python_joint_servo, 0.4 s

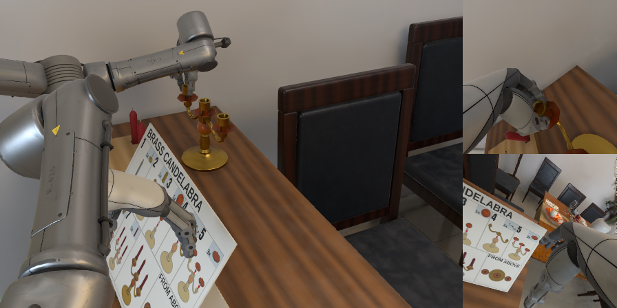R joints 68 57 -47 129 -122 98 -104, 511 -137 289, 1 0 -100, 100 0 1, 104, tips 9 -10 133, 25 112 135, 7 113 135, -11 113 131. L joints 52 37 -11 49 1 -103 89, 712 609 179, 0 0 -100, 16 -99 0, 25, tips 15 -30 134, 26 -71 135, 7 -71 135, -11 -43 69. Torso joints 769. Base. Camera 481 -720 806, 22 82 -53, 97 -25 2
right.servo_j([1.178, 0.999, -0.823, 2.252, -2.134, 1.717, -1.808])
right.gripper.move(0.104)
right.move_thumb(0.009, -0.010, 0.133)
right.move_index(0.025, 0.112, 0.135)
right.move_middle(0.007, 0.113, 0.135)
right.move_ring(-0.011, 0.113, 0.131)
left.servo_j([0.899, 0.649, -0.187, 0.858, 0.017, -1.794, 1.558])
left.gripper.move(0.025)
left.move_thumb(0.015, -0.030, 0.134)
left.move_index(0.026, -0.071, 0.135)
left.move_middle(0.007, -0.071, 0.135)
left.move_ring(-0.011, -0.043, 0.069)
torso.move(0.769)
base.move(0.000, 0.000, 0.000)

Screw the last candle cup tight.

right.servo_j([1.179, 0.999, -0.823, 2.252, -2.134, 1.718, -1.807])
left.servo_j([0.729, 0.727, -0.161, 1.163, 0.133, -1.653, 1.207])
left.gripper.move(0.010)
left.move_thumb(0.015, -0.042, 0.131)
left.move_index(0.025, -0.064, 0.134)
left.move_middle(0.007, -0.065, 0.133)
left.move_ring(-0.011, -0.044, 0.064)
base.move(0.000, 0.000, 0.001)
